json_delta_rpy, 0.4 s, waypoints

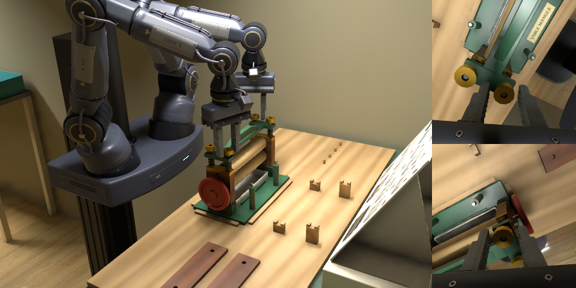R 452 -126 207, 0 0 -100, -38 -92 0, 36. L 403 104 206, 0 -1 -100, -93 -38 0, 36. Base. Camera 995 -989 691, -50 76 -42, 84 54 -5

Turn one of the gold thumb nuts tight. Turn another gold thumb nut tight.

{"right": {"position": {"x": 0.0, "y": 0.2, "z": 0.3}, "rotation": {"roll": 0.0, "pitch": -0.1, "yaw": 0.0}, "grip": 0.09}, "left": {"position": {"x": 0.3, "y": 0.3, "z": -0.6}, "rotation": {"roll": 0.0, "pitch": 0.0, "yaw": -0.2}, "grip": 0.11}}
